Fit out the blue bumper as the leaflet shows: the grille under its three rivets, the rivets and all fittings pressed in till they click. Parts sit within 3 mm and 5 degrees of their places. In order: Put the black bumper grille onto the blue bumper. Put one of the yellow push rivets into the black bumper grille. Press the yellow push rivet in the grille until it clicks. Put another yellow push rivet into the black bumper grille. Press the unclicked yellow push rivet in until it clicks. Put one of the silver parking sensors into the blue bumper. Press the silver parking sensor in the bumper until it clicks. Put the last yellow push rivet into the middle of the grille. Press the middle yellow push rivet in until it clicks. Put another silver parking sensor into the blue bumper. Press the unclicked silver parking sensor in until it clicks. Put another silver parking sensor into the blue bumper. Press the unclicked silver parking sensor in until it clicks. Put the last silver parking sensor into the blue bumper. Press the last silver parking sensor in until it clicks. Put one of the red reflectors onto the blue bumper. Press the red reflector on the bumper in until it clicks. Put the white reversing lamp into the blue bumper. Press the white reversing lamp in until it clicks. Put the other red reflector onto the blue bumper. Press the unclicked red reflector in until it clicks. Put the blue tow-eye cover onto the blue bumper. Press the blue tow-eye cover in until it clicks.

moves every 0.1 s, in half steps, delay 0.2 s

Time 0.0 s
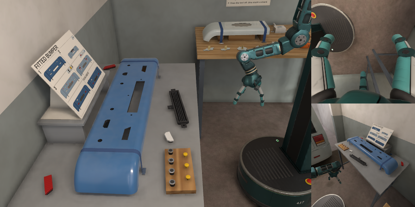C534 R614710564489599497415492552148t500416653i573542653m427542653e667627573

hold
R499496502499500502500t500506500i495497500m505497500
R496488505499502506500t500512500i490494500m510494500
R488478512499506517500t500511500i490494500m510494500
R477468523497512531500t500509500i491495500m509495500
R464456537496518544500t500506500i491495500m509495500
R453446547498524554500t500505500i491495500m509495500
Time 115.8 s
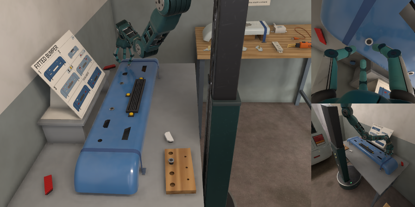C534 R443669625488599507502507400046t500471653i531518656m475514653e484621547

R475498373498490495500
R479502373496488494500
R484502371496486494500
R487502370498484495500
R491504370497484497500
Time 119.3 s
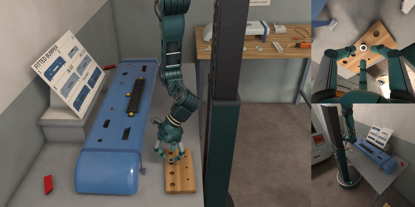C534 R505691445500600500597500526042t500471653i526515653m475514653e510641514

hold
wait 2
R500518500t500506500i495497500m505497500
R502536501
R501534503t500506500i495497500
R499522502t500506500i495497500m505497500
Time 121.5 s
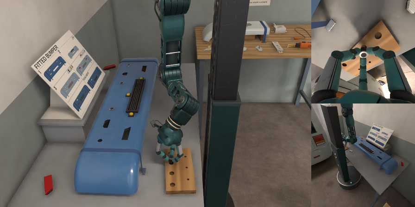C534 R504693445499600496597502525019t500484652i516509652m484509652e509640517

R414416508458506527500t500510496i486492493m514492493
R405426509464510532500t500510495i485492492m514492492
R405444507480514526500
R405460509495516517500m514492492
R406472511504516511500t500508496
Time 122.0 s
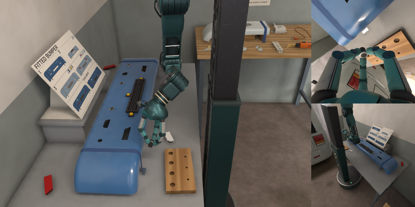C534 R485671446480591463595527516017t500485652i516509652m485509652e513634535

R406480516510516507500
R416486518516514498500
R426488520520512489500
R423488521521510481500
R418490523524510475500
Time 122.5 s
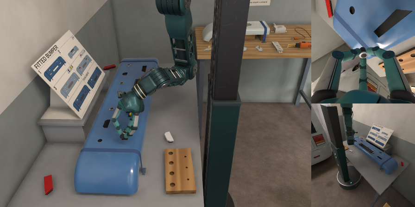C534 R460663449469590471594534504017t500485651i516509652m485509652e526638521

R420494524525510472500
R424498524522508470500
R441504520518504473500i487494494m514493493
R461512515514504478500i487494494m513494494
R483516508507502488500i487494494m511495494
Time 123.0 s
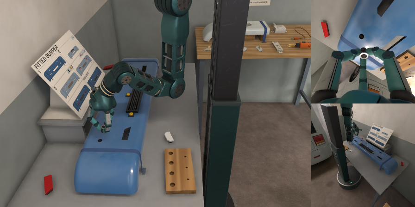C534 R440662455490599493599510501015t500486651i515508652m486508651e507642494

R497514503t500504499i491497497m507497497
R502510501i491497496m508497496
Ri491496496m508497497
Ri491496496m508497497
Ri491496496m508497497
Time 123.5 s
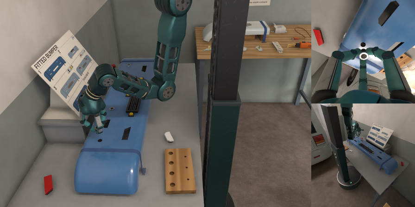C534 R435665458500600500600500500014t500486652i514508652m487507651e500641489

Ri491496496m508497496
Ri491496496m508497496
Ri491496496m508497496
Ri491496496m508497496
Ri491496496m508497496
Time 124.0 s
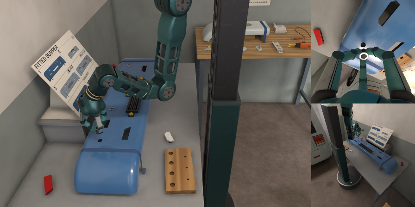C534 R435665458500600500600500500014t500486652i514508652m487507651e500641489

Ri491496496m508497496
Ri491496496m508497496
R497510503498500495500i491496496m508497496
R493522506495500491500i491496496m508497496
R493526506i491496496m508497496
R498526504i491496496m508497496
R502522501i491496496m508497496
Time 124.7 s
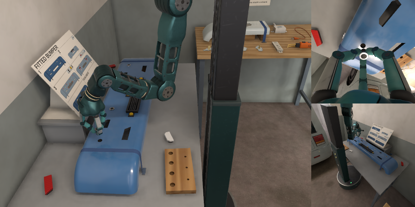C534 R434668458503600498600497500014t500486652i514508652m487507651e499641490

R501516498i491496496m508497496
R501512498i491496496m508497496
R500512500i491496496m508497496
R499514502i491496496m508497496
R500514500i491496496m508497496
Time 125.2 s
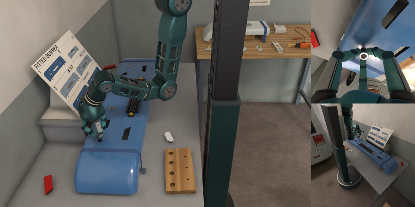C534 R434673458504600497600496500014t500486652i514508652m487507651e501641491

R500514500i491496496m508497496
R502514501t500505498i491496496m509497496
Rt500506497i490495495m510496495
Rt500507496i489495494m511495494
Ri488494494m512495494
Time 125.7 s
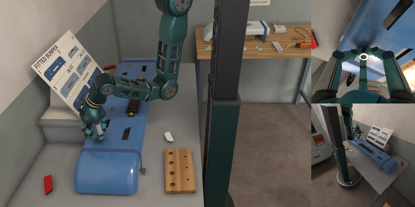C534 R434676458503600497600497500013t500486652i514508651m487507651e502641491

Ri488494494m512495494
R502506501i488494494m512495494
R500486500t500507497i488494494m512495494
R499462502i488495495m512495494
R498454499t500506498i490495496m510496496
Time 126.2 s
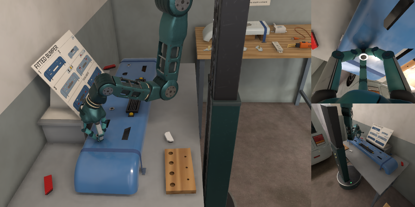C534 R434675458504600497600496500013t500486651i513508651m487507651e502641491

R500462500t500504499i492496497m508497497
R502474501t500504498i492496496m508497496
R502484501i492496496m508497496
R500492500i491496496m508497496
Ri492496496m508497496
